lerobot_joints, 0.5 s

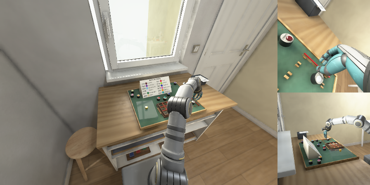R joints 27 45 -33 62 -2 49 44, 429 -468 51, 0 0 -100, 2 -100 0, 13, tips 13 27 104, 18 52 105, 3 52 105. Torso joints 385. Base. Camera 22 133 569, 75 -22 -63, -28 -96 0
{"j1.pos": 27.5, "j2.pos": 45.1, "j3.pos": -32.7, "j4.pos": 62.1, "j5.pos": -2.2, "j6.pos": 49.3, "j7.pos": 43.8, "grip.pos": 16, "thumb_x.pos": 12.7, "thumb_y.pos": 26.6, "thumb_z.pos": 104.5, "index_x.pos": 17.8, "index_y.pos": 51.8, "index_z.pos": 104.9, "middle_x.pos": 2.9, "middle_y.pos": 51.6, "middle_z.pos": 105.3, "t1.pos": 384.7, "forward.pos": 0.0, "left.pos": 0.0, "turn_left.pos": 0.0}

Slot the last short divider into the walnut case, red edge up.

{"j1.pos": 27.1, "j2.pos": 45.4, "j3.pos": -32.8, "j4.pos": 62.6, "j5.pos": -2.3, "j6.pos": 48.5, "j7.pos": 44.3, "grip.pos": 15, "thumb_x.pos": 12.8, "thumb_y.pos": 26.5, "thumb_z.pos": 104.5, "index_x.pos": 17.8, "index_y.pos": 51.9, "index_z.pos": 104.9, "middle_x.pos": 2.9, "middle_y.pos": 52.0, "middle_z.pos": 105.2, "t1.pos": 384.7, "forward.pos": 0.0, "left.pos": 0.0, "turn_left.pos": 0.0}
